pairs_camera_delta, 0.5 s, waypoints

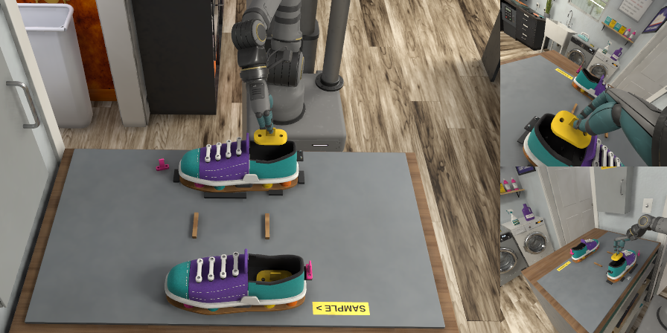R 47 -90 1353, 26 69 68, -10 72 -69, 0, tips 13 35 104, 14 45 105, 6 38 53. Base. Camera 1997, 1 -67 -75

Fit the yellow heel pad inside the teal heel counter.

position x=-1 y=+30 z=+34 rotation rx=+0.0 ry=+0.4 rz=+0.4 thumb thumb_x=+1 thumb_y=+9 thumb_z=-3 index index_x=+1 index_y=-9 index_z=-3 middle middle_x=+0 middle_y=+0 middle_z=+0 | base forward=+0 left=+0 turn_left=+0.0
